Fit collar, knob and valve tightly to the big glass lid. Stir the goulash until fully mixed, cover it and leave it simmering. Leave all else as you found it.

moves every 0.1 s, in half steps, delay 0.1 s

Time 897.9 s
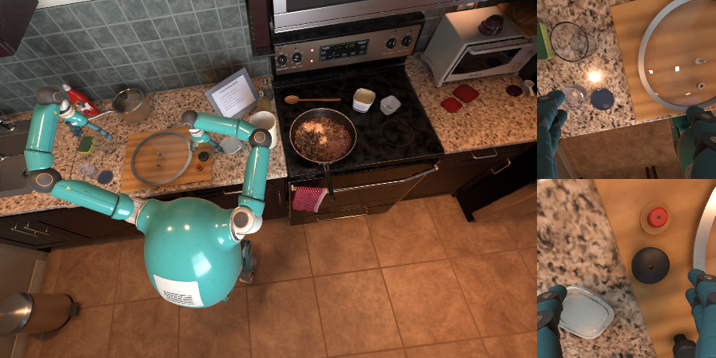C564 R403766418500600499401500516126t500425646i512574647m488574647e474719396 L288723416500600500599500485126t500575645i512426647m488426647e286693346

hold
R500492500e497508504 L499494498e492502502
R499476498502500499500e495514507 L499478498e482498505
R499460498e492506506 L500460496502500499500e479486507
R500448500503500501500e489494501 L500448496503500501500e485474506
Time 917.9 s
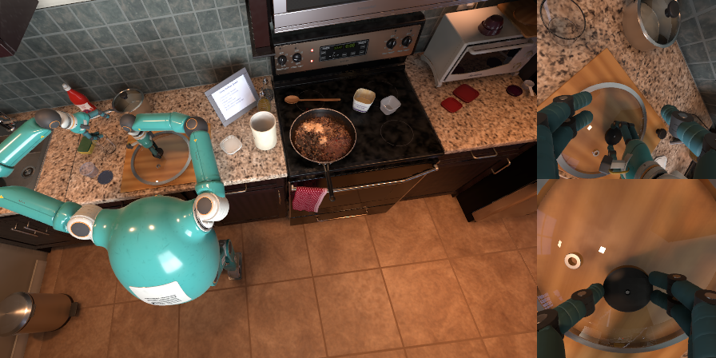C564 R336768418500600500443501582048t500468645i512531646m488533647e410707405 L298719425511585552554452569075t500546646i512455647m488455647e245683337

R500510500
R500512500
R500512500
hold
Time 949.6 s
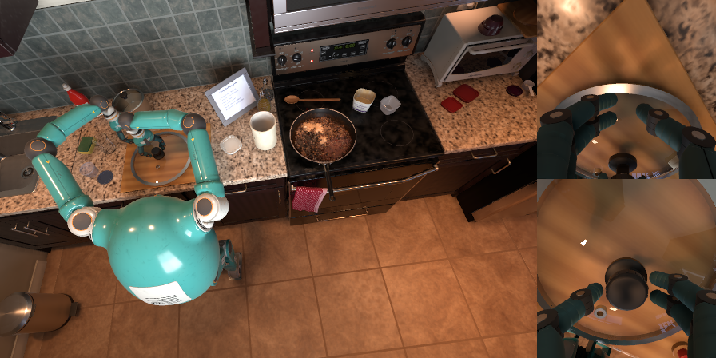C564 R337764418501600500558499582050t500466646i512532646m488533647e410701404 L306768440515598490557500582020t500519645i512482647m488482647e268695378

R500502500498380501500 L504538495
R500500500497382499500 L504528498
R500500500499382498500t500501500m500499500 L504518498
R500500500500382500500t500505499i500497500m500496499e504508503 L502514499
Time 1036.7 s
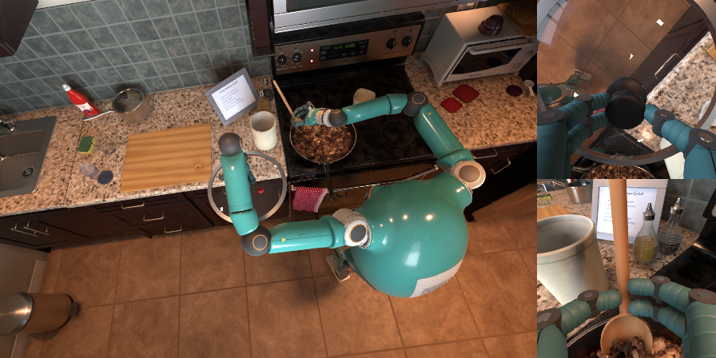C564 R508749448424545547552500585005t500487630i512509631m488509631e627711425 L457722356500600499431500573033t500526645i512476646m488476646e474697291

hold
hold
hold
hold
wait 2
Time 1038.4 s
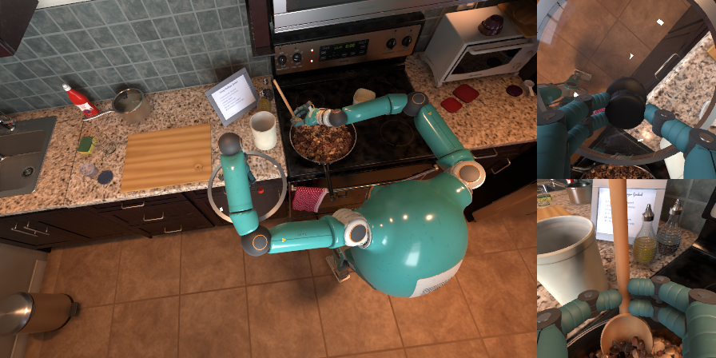C564 R508749449424545547552500585005t500487630i512509631m488509631e627711425 L457722356500600500431500573033t500526645i512476646m488476646e474697291

hold
R490504541500502500500
R485514575500506500500
R511534555500508500500
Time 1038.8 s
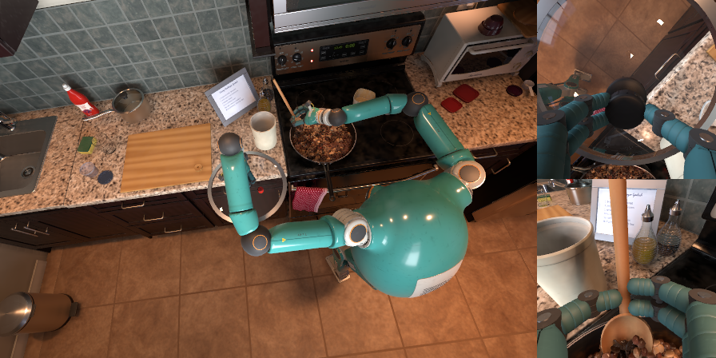C564 R507749452424545547553500585005t500487630i512509631m488509631e626712424 L458722356500600500431500573033t500526645i512476646m488476646e474697291

R546546515500508500500
R581534478500508500500
R603512451500508500500e588498527
R611500440500508500500e591488520
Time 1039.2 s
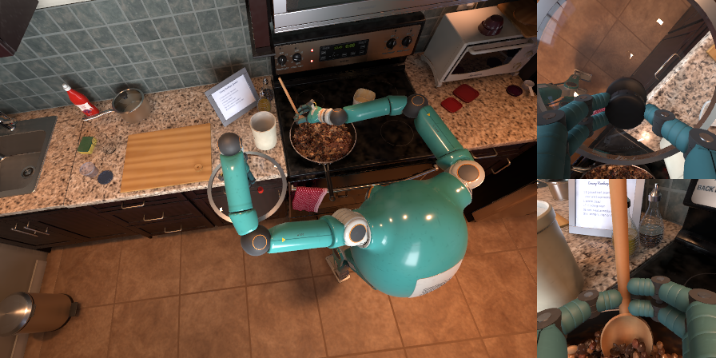C564 R519758456428545552559500581005t500487630i512509631m488509631e638717429 L457722356500600500431500573033t500526645i512476646m488476646e474697291

R608494440500508500500e583486513
R586468435500508500500e561470505
R563442425499508498500e534452496
R553430405499508498500e512442489
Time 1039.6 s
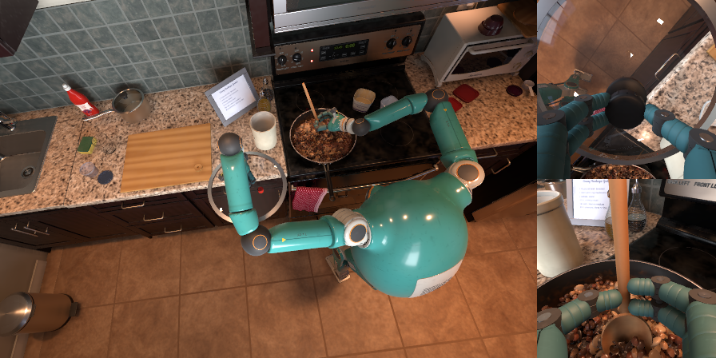C564 R538755444430545556563500578005t500487630i512509631m488509631e650714431 L457722356500600499431501573033t500526645i512476646m488476646e474698291

R551442390499508498500e496448488
R544486394500508500500t500517487i500486491m500485488e473474491
R531528412500508500500
R501548454500508500500
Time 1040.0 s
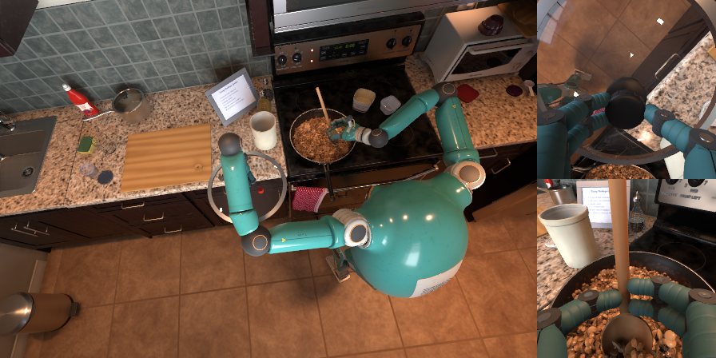C564 R549745423434545560567500574005t500487630i512509631m488509631e650705429 L457722355500600500431500573033t500526645i512476646m488476646e474698291

R469556500499508498500
R442538548499508498500
R424518580500506500500e469516496
R418506594500506500500e468510494
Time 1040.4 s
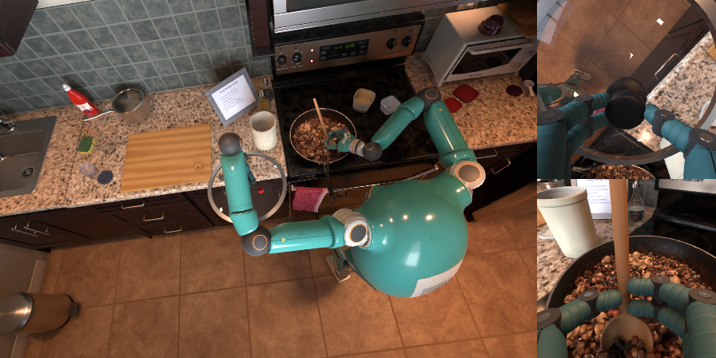C564 R543754421438546564572500570005t500487629i512509631m488509630e639711428 L457722356500600500431500573033t500526645i512476646m488476646e474697291

R417500597500508500500e460512492
R417496601500508500500e455512487
R426492606501506502500e454512485
R459472613501506502500e480498492
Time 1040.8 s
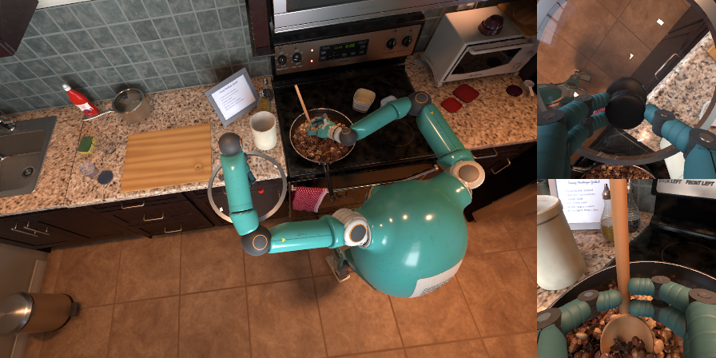C564 R523755446442546567576500565005t500487629i512509631m488509630e628714425 L457722356500600500431500573033t500526645i512476646m488476646e474698291

R498460618501506502500e507490501
R526470611501508502500
R539500588501508502500
R543534536500506500500
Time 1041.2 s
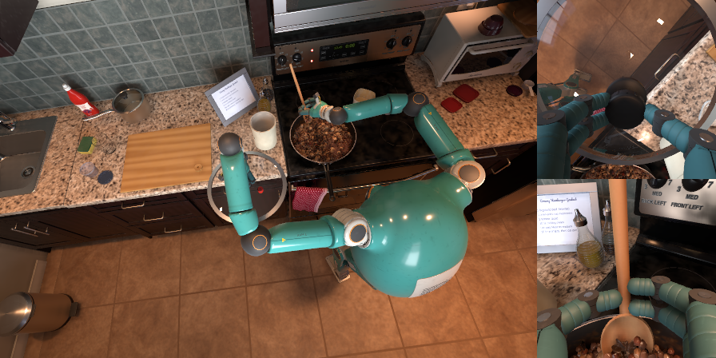C564 R523750470446546571580500560005t500487629i512509631m488509630e631714426 L458722356500600500431500573033t500526645i512476646m488476646e474697291

R545546483502506499500
R547534433502508499500
R550514400501508502500
R552500388501508502500e514486502
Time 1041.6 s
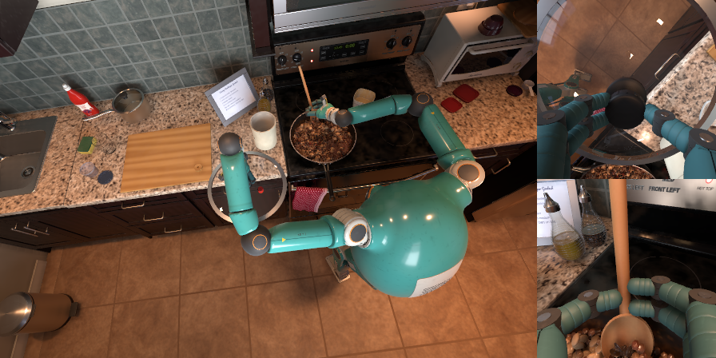C564 R533758463450545574583500556005t500487629i512509631m488509630e637716429 L457722356500600500431500573033t500526645i512476646m488476646e474697291

R548494388500508500500e499480498
R528466398499508498500e477468490
R504440403499510498500
R483428394500510500500
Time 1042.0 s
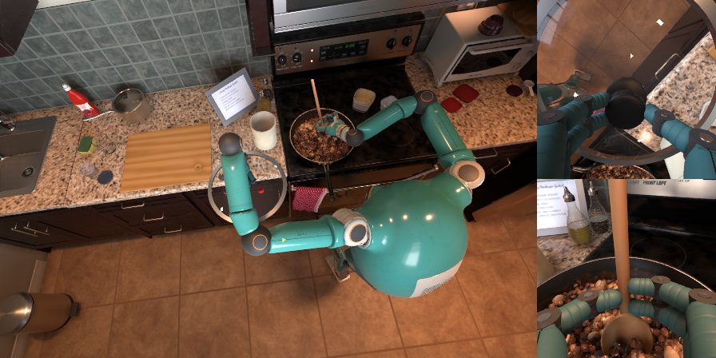C564 R541753441454545577586500551005t500487629i512509631m488509630e633710427 L457722356500600499431501573033t500526645i512476646m488476646e474698291

R473444381499508498500e414458455
R468484390499508498500e407454442
R469524415500508500500e414460438
R474550466500508500500e442494462
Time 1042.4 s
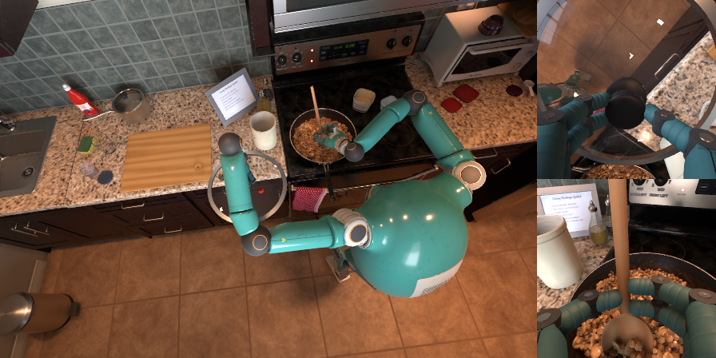C564 R535746417459546579589500546005t500487629i512509631m488509630e614701415 L457722356500600500431500573033t500526645i512476646m488476646e474697291

R477554521500508500500e475520490
R485540575500508500500
R492518612500506500500
R496506628498506501500
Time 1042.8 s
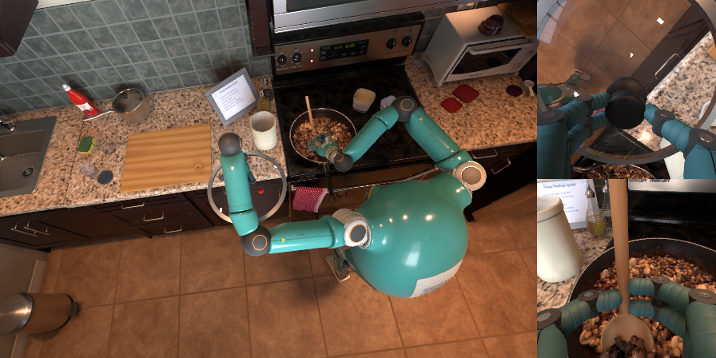C564 R531755421464545581591500541005t500487629i512509631m488509630e612704414 L457722356500600500431500573033t500526645i512476646m488476646e474698291

R496500628498506501500
R499498629500508500500
R507492627503508501500
R541474614501506502500
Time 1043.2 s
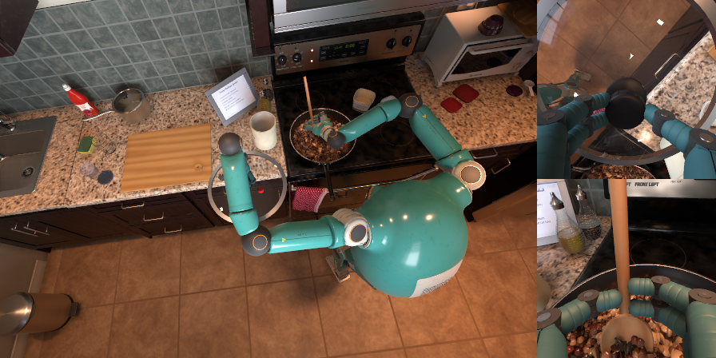C564 R530755453469546583594500535005t500487629i512509631m488509630e620708421 L457722356500600500431500573033t500526645i512476646m488476646e474698291

R571460594500506500500
R588474570500508500500e575476522
R584502545500508500500
R555532503500508500500
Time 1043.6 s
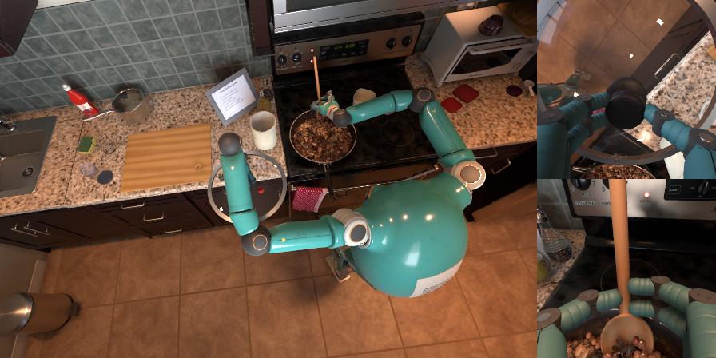C564 R546750473474546585596500530005t500487629i512509631m488509630e636705426 L458722356500600500431500573033t500526645i512476646m488476646e474697291

R525550460500508500500
R494536418500508500500
R476512393503508501500
R470500381502508499500
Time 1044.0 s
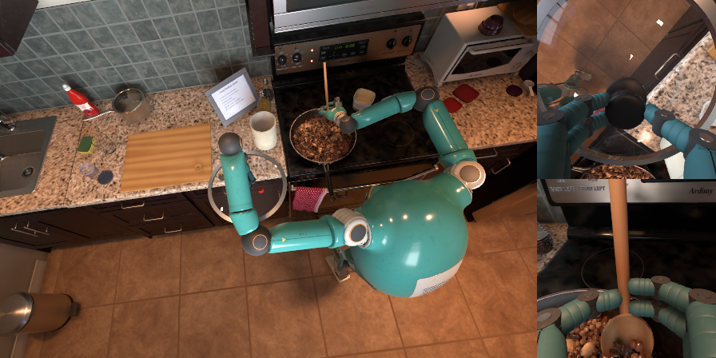C564 R550758465478546586597500525005t500487629i512509631m488509630e634708426 L457722356500600499431501573033t500526645i512476646m488476646e474698291

R469492383500508500500
R459466404500508500500
R444440423500508500500e426466448
R422432428500508500500e413446423
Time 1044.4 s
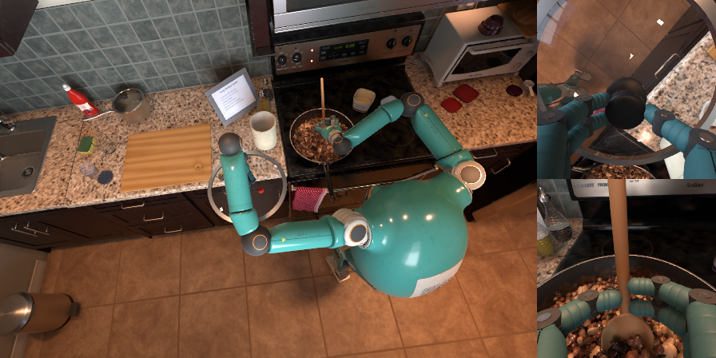C564 R541753439483545588598500519005t500487629i512509631m488509630e615704416 L457722356500600499431500573033t500526645i512476646m488476646e474698291

R412440430500508500500e411462415
R443464455e445484445
R483488484
hold
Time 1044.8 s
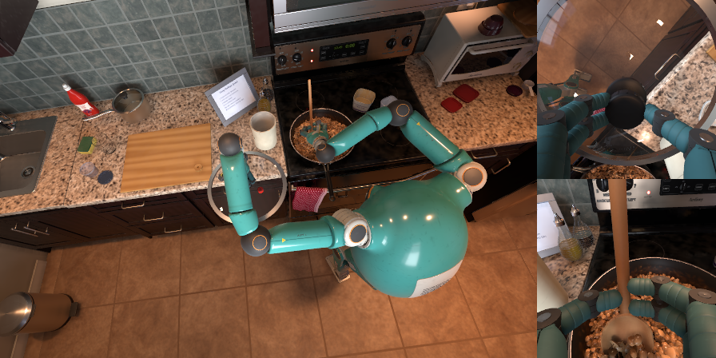C564 R527743427488545588599500514005t500487629i512509631m488509630e602699404 L457722355500600499431501573033t500526645i512476646m488476646e474698291

hold
hold
hold
hold
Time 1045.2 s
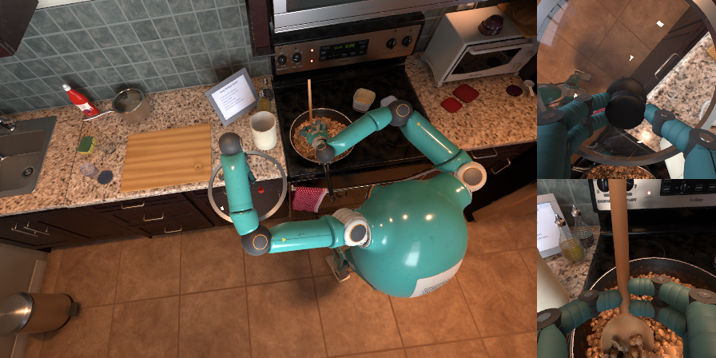C564 R527743427487545588599500514005t500487629i512509631m488509630e602699404 L457722356500600500431500573033t500526645i512476646m488476646e474698291

R501500502
hold
hold
hold
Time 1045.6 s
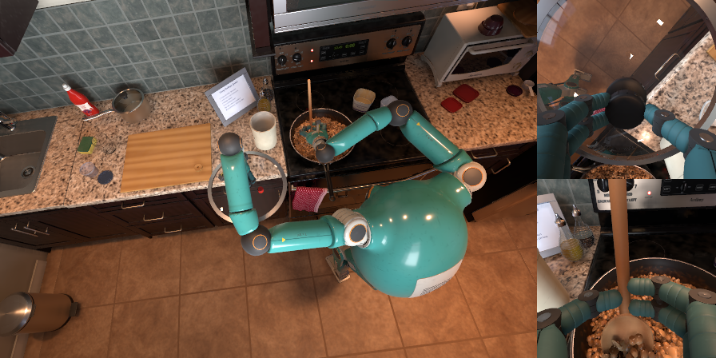C564 R527743427487545588599500514005t500487629i512509631m488509630e602699404 L457722356500600500431500573033t500526645i512476646m488476646e474698291

R468520478498502501500t500517488m500485490
R441540465498506501500
R455552487500508500500
R492552529500508500500
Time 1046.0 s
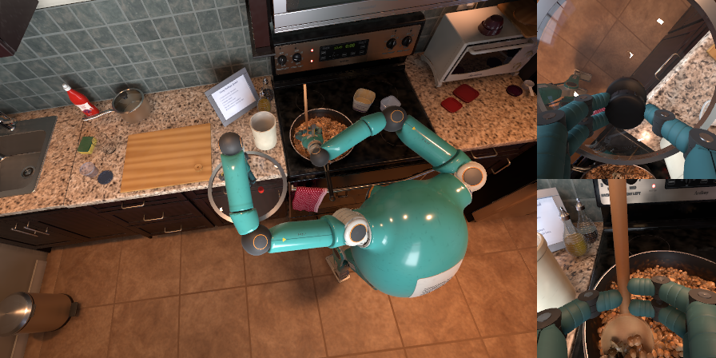C564 R520749423490546588599500511005t500487629i512509631m488509630e594706397 L457722356500600500431500573033t500526645i512476646m488476646e474698291

R537538571500506500500
R566518597500506500500
R577506606500508500500
R576502605500508500500
